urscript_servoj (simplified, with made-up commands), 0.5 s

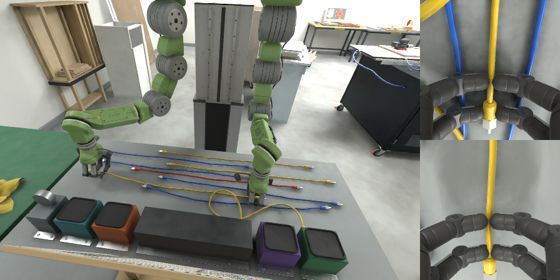R joints 39 0 21 80 135 127 97, 390 -452 34, 0 0 -100, 100 -2 0, 1, tips 19 -9 131, 18 8 131, -18 8 132, -18 -9 132. L joints -1 -2 -1 103 136 126 137, 402 192 0, -2 0 -100, -100 -1 2, 2, tips 18 9 131, 18 -8 131, -18 -13 130, -18 13 130. Torso joints 807. Base. Camera 899 58 662, -79 -8 -61, -12 99 3
right: servoj([0.6884, -0.0034, 0.3700, 1.4035, 2.3582, 2.2092, 1.6866])
right: rq_move(254)
right: set_thumb([0.019, -0.009, 0.131])
right: set_index([0.018, 0.008, 0.131])
right: set_middle([-0.018, 0.008, 0.132])
right: set_ring([-0.018, -0.009, 0.132])
left: servoj([-0.0097, -0.0413, -0.0183, 1.8001, 2.3715, 2.1983, 2.3874])
left: rq_move(252)
left: set_thumb([0.018, 0.009, 0.131])
left: set_index([0.018, -0.008, 0.131])
left: set_middle([-0.018, -0.013, 0.130])
left: set_ring([-0.018, 0.013, 0.130])
set_torso([0.807])
set_base([0.000, 0.000, 0.0000])

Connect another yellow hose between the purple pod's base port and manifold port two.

right: rq_move(255)
right: set_thumb([0.019, 0.000, 0.125])
right: set_index([0.018, -0.006, 0.122])
right: set_middle([-0.018, -0.006, 0.123])
right: set_ring([-0.018, 0.006, 0.123])
left: servoj([-0.0343, -0.0590, 0.0339, 1.8527, 2.2721, 2.3505, 2.3125])
left: rq_move(255)
left: set_thumb([0.018, -0.004, 0.121])
left: set_index([0.018, 0.014, 0.116])
left: set_middle([-0.018, 0.007, 0.117])
left: set_ring([-0.018, -0.005, 0.118])
set_base([0.000, 0.000, -0.0001])
